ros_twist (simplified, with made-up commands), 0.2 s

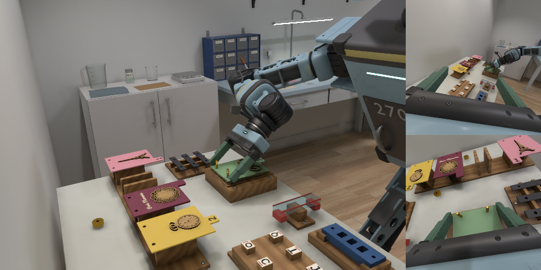R 530 -194 61, 78 1 -63, 1 -100 0, 99. L 433 292 285, 47 -87 -13, -88 -45 -17, 110. Base. Camera 890 516 451, -37 -86 -35, -91 42 -6

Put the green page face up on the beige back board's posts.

right_twist: {linear: {x: 0.000, y: 0.001, z: -0.020}, angular: {x: 0.00, y: 0.00, z: 0.00}}
right_gripper: {position: 0.089}
left_twist: {linear: {x: 0.000, y: 0.000, z: 0.000}, angular: {x: 0.00, y: 0.00, z: 0.00}}
left_gripper: {position: 0.110}
cmd_vel: {linear: {x: 0.000, y: 0.000}, angular: {z: 0.00}}
